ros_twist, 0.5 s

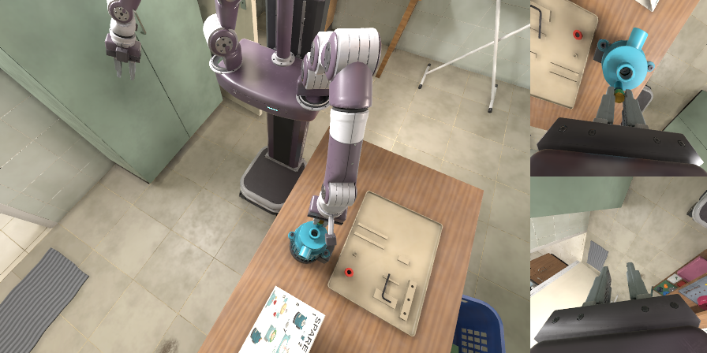R 327 -429 420, 31 -29 -91, -54 73 -42, 30. L 431 396 282, 1 0 -100, 24 -97 0, 18. Base. Camera 684 369 1004, -37 -25 -89, -50 87 -3

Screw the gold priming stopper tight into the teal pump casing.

right_twist: {linear: {x: -0.001, y: 0.000, z: 0.000}, angular: {x: 0.00, y: 0.00, z: 0.00}}
right_gripper: {position: 0.030}
left_twist: {linear: {x: -0.001, y: 0.001, z: -0.015}, angular: {x: 0.00, y: 0.00, z: 0.00}}
left_gripper: {position: 0.000}
cmd_vel: {linear: {x: 0.000, y: 0.000}, angular: {z: 0.000}}
